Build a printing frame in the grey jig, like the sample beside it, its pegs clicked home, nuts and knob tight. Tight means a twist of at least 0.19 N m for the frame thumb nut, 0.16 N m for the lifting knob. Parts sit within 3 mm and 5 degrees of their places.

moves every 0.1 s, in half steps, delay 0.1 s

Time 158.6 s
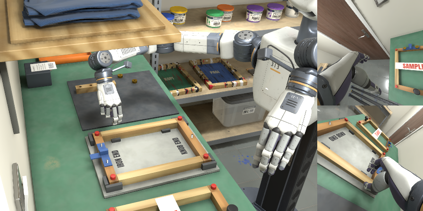C534 R466703539500600500540500408035t515522624i524571625m506571625r490540566l479539560e511656613 L564625403500600500559500581096t515512623i521394624m504394625r487393622l472396602e649621416

R519502631500492500500
R519500629500494500500
R519500629501494499500
R520500630501492499500
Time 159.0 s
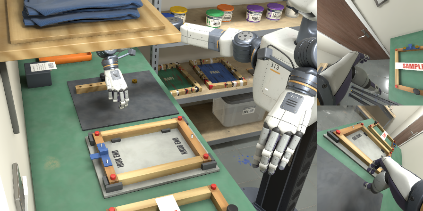C534 R470703566499600500545500411035t515522624i524571625m506571625r490540566l479539560e520652631 L564625404500600500559500581096t515512623i521394624m504394625r487393622l472396602e648621416

R519500631501492499500
R519500631500492500500
R518500630500494500500
R519500629501494499500
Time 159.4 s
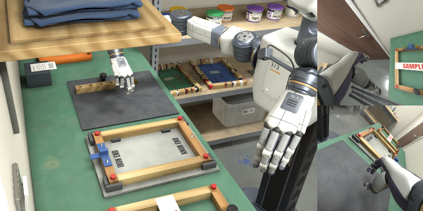C534 R473703593499600499550500413035t515522624i524571625m506571625r490540566l479539560e530647643 L564625404500600500559500581096t515512623i521394624m504394625r487393622l472396602e648621416

R519500629501492499500
R519502629501492499500
R519504629501492499500
R519508626500492500500
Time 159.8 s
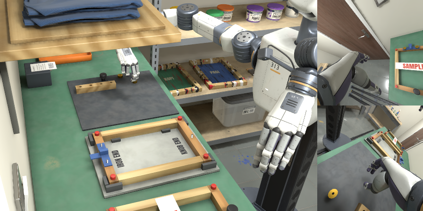C534 R477703619500600500554500416035t515522624i524571625m506571625r490540566l479539560e538643650 L564625404500600500559500581096t515512623i521394624m504394625r487393622l472396602e648621416

R516528609500494500500
R512550582503496500500
R506558545
R501550518
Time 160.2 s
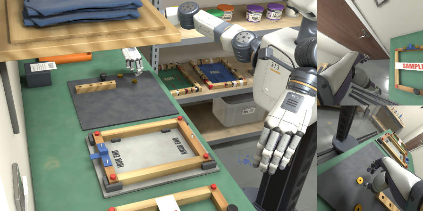C534 R480710640500600500557500418035t515522624i524571625m506571625r490540566l479539560e540642651 L564625404500600500559500581096t515512623i521394624m504394625r487393622l472396602e648621416

R500532503
R500514500
hold
hold
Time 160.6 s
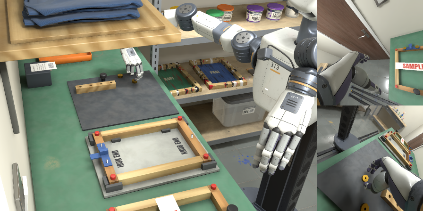C534 R480716641500600500557500418035t515522624i524571625m506571625r490540566l479539560e538643650 L564625404500600500559500581096t515512623i521394624m504394625r487393622l472396602e648621416

hold
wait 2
R500512500
R500526497497498500500
R500532497
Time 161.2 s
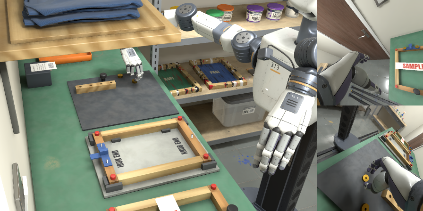C534 R480717641500600500557500418035t515522624i524571625m506571625r490540566l479539560e538643650 L564625404500600500559500581096t515512623i521394624m504394625r487393622l472396602e648621416

R500528500
R501516501
R500506500
hold
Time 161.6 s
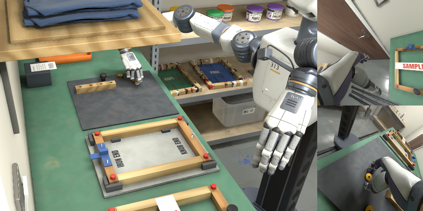C534 R480722641500600499558499418035t515522624i524571625m506571625r490540566l479539560e536645648 L564625404500600500559500581096t515512623i521394624m504394625r487393622l472396602e648621416

Rt500505500i500496500m500496500
R500500500
Rt500505500i500496500m500496500
Rt500504500i500496500m500496500
Rt500504500i500496500m500496500
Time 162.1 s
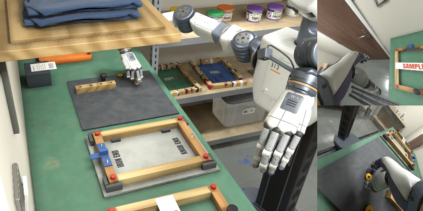C534 R480722641500600499558500418026t515527624i524567625m506567625r490540566l479539560e536645648 L564625404500600500559500581096t515512623i521394624m504394625r487393622l472396602e648621416

Rt500504500i500496500m500496500
Rt500499500i500498500m500496500
Rt500500499i499500500m501500500
Rt500506498i499498499m500499499r500500499l500500499
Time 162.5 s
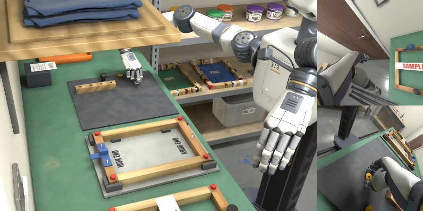C534 R480722641500600499558500418021t515528625i524564625m506563625r490540566l479539560e536645648 L564625404500600500559500581096t515512623i521394624m504394625r487393622l472396602e648621416

Rt501513497i499496499m500497498r500500497l501500497
Rt501511498
Rt501509498i499495499m500496499r500500497l501501497
Rr500500497l501501497
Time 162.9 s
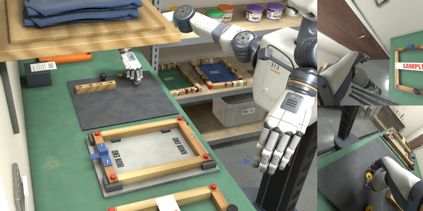C534 R480722641500600499558500418018t515531624i524565625m506564625r490540563l479539557e536645648 L564625404500600500559500581096t515512623i521394624m504394625r487393622l472396602e648621416

Rr500500497
Rt501509498i499494498m500495498r500500497l500500498
Rr500500497l500500498
R499482499t501510497l500500498
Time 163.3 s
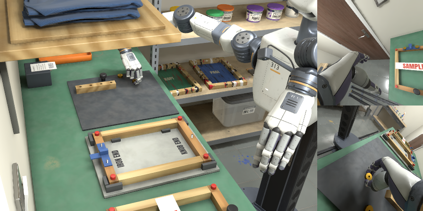C534 R480722641500600499558500418018t515530624i523564625m506563625r491540559l479540554e536645648 L564625404500600500559500581096t515512623i521394624m504394625r487393622l472396602e648621416

R499450496500502500500t501511497r499501498l500501498
R497422477500506500500
R491410446500512500500
R485426412500520500500t501512497i500494499m500495498r500501499l500501499
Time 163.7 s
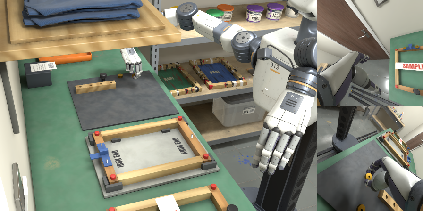C534 R479711638500600499556500417018t515530624i523564625m506563625r490541557l479541552e539643650 L564625404500600500559500581096t515512623i521394624m504394625r487393622l472396602e648621416

R480458387500526500500t501513496i499493498m500494498
R475486374500528500500i499493498r500502499
R474498370499530499500
R474500370499530499500
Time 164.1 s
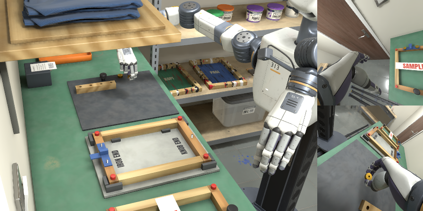C534 R475703615500600500540500408018t515531624i524564625m506563625r490542556l478542551e540641651 L564625404500600500559500581096t515512623i521394624m504394625r487393622l472396602e648621416

R475500369500530500500
R477500367499530501500
R475500369499530501500
R475502371499530501500
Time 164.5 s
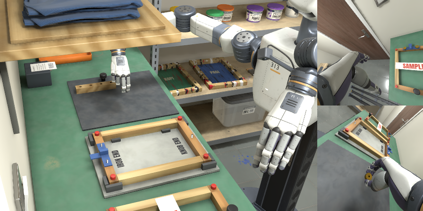C534 R471703588500600500520500402018t515531624i524564625m506563625r490543556l478542551e535644647 L564625404500600500559500581096t515512623i521394624m504394625r487393622l472396602e648621416

R477502370499530501500e457520461
R477500370499530501500e457520455
R477500370500530500500e455520446
R475502369500532500500e450522437
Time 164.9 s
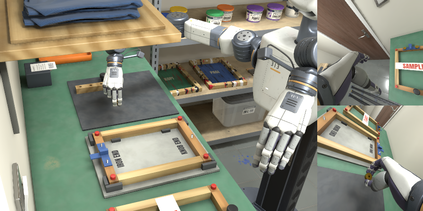C534 R466703561500600500499500400018t515531624i524564625m506563625r490543556l478542551e526649639 L564625404500600500559500581096t515512623i521394624m504394625r487393622l472396602e649620416

R474500370500530500500e452522430
R475500371499530501500e452520421
R477500370499530501500e453514414
R477500373499530501500e456508408
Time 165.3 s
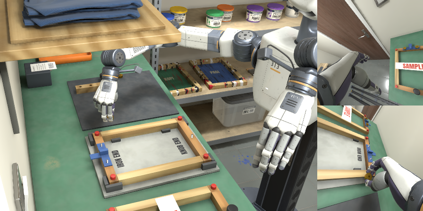C534 R461703534500600500478500403018t515531624i524564625m506563625r490543556l478542551e516653624 L564625404500600500559500581096t515512623i521394624m504394625r487393622l472396602e649621416

R477500378500528500500
R481504400500524500500
R488516435500516500500
R494516469500510503500
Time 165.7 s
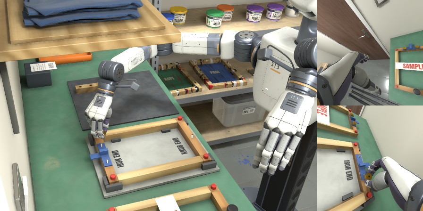C534 R457704511500600500461500408018t515531624i524564625m506563625r490543556l478542551e509655606 L564625403500600500559500581096t515512623i521394624m504394625r487393622l472396602e649621416

R499510490
R499504499
hold
hold
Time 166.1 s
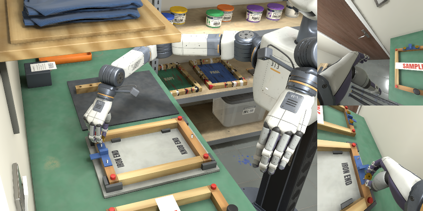C534 R457706509499600500458500409018t515531624i524564625m506563625r490543556l478542551e508656602 L564625404500600500559500581096t515512623i521394624m504394625r487393622l472396602e649621416

hold
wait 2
R500504503497500500500
R500508503496500501500t502512497m499494497
R500510503
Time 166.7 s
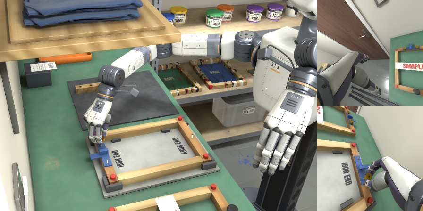C534 R457706509499600499458499409018t515531624i524564625m506563625r490543556l478542551e508656602 L564625404500600500559500581096t515512623i521394624m504394625r487393622l472396602e649621416

R500512503
R499510501
R499508501
R500508500
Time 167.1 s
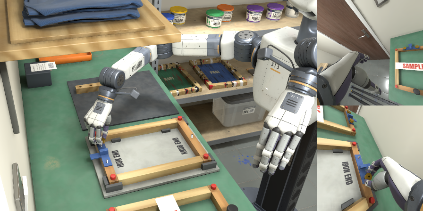C534 R457708510499600498458498409017t516531624i524564625m505562624r490543556l478542551e508657603 L564625404500600500559500581096t515512623i521394624m504394625r487393622l472396602e649621416

R500510500
R500510500
R500510500
R500510500
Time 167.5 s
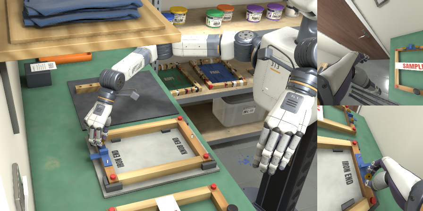C534 R457710509499600498458498409017t516531624i524564625m505562624r490543556l478542551e508658603 L564625404500600500559500581096t515512623i521394624m504394625r487393622l472396602e649621416

R500508500
R500504500t500512496m500496499
hold
hold
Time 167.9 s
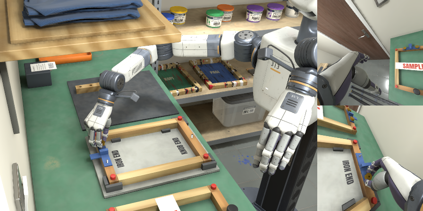C534 R457711510499600498458497409017t516531624i524564625m505562625r490543556l478542551e508659603 L564625404500600500559500581096t515512623i521394624m504394625r487393622l472396602e649621416

R500500497501500499500
R500498497504506496500
R500498497504532496500
R500500497501562499500
R501500499500582500500
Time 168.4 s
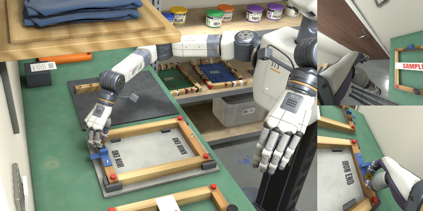C534 R457711509501600500451500413018t515531624i524564625m505562625r490543556l478542551e508658602 L564625404500600500559500581096t515512623i521394624m504394625r487393622l472396602e649621416

R500498500500588500500
R499500499500594500500
R499500499500598500500
R499498499500602500500
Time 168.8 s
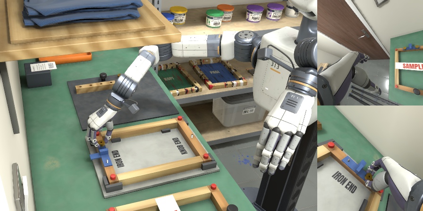C534 R457711509501600500410500456018t514531624i524563625m505563625r490543556l478542551e507658599 L564625404500600500559500581096t515512623i521394624m504394625r487393622l472396602e649621416

R499500499500604500500
R499500499501606501500e495504402
R500498500501604499500
R500498500501604499500
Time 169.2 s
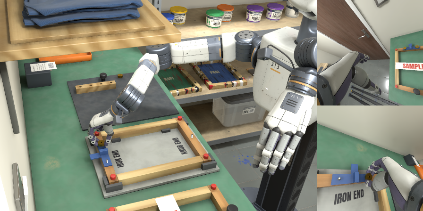C534 R457711509500600499404500527018t513530624i524563625m505562625r490543556l478542551e506660583 L564625404500600500559500581096t515512623i521394624m504394625r487393622l472396602e649621416

R500500500501604499500
R500500500501590499500t502508498i500497499m500497499
R501500501501550499500t501501500i500499500m500499500
R501500501500502500500t500498500i500502500m500502500
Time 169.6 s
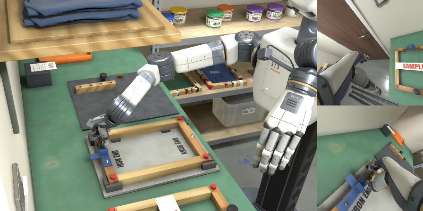C534 R457711509499600499443500582018t513530624i524563625m505563625r490543556l478542551e509662563 L564625403500600500559500581096t515512623i521394624m504394625r487393622l472396602e649621416

R500500500500450500500t500496500i500504500m500504500e488494552
R500500500500416500500
R501500501500402500500i500501500
R501500501500398500500t501499500i500501500m500501500r500500503l500499503
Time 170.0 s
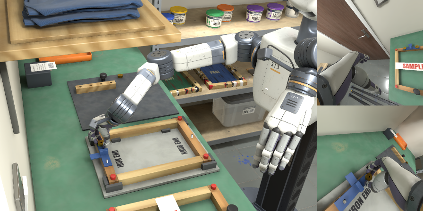C534 R456711509499600500425500567025t513527624i524567625m505566625r490543556l478542551e507661569 L564625404500600500559500581096t515512623i521394624m504394625r487393622l472396602e649621416

R500500500499398499500m501501500r500499504e496488598
R500500500499400499500m501501500r500498507l501498506
R501500501500400500500t501499500l500499503
R500500500500400500500m500501500r500501503l500500503
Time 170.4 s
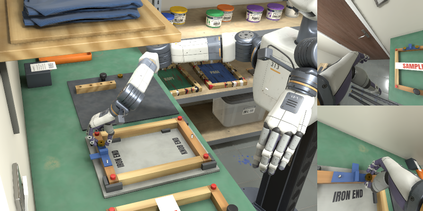C534 R457711509500600500400500502027t514526624i524568625m506568625r490541561l478540555e506659589 L564625404500600500559500581096t515512623i521394624m504394625r487393622l472396602e649621416

R500502500499400499500r500500502l500500502
R499500501499406499500t500504500i499496500m500496500r500499503l501499503e507484544
R497500500497412500500
R497498500497418500500i500496500m500495500e500488508
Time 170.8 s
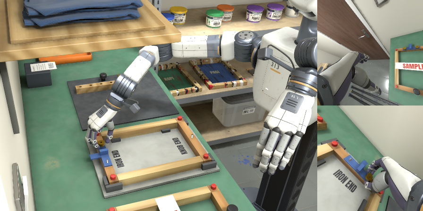C534 R457712509501600501422501437026t515526624i524567625m506567625r490541565l478539558e508658601 L564625404500600500559500581096t515512623i521394624m504394625r487393622l472396602e649621416

R499500499497442500500t500503500i500496500m500501500
Rt500498500i500496500
R499500499500518500500t500498500i500495500
R499500501500554500500t500504499i500499499m500497499
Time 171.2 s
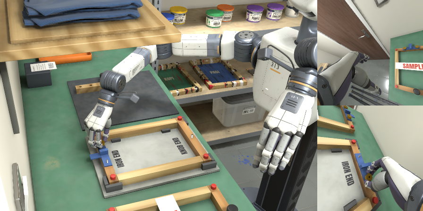C534 R457711509500600500454500411022t515528624i524562625m506566625r490540566l479539560e508657602 L564625404500600500559500581096t515512623i521394624m504394625r487393622l472396602e649621416

R499500501500576500500t500510498i499497498m500494498r500500498l500501498
R499500501500588500500t501515497i499495498m500493498r500500497l501500497e494492480
R500500500500594500500i499493498m500494498r500500497l501500497
R500500500500598500500t501509498i499494499r500500497l501500497
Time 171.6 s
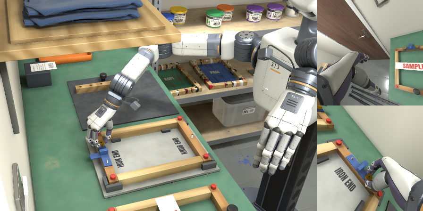C534 R457711509500600500419500442018t515530624i524562625m506564625r490540565l479539558e508656601 L564625404500600500559500581096t515512623i521394624m504394625r487393622l472396602e649621416

R499500499500600500500t501507498i499495499m499495499r500500497
R500500500500602500500r500500497l500500498e491504415
R500500500500596500500r500500497l500500498
R501500501500572500500t501509497m500495498l500501498
